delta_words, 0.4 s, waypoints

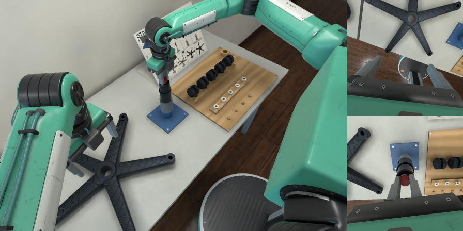R -60 597 599, 0 100 0, 59 0 81, 21. L -201 455 217, 0 100 0, 52 0 85, 110. Base. Camera 843, -3 82 57, 100 3 0

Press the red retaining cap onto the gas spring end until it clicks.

R down 2 tipaway 0 close 21 L right 0 B500500500
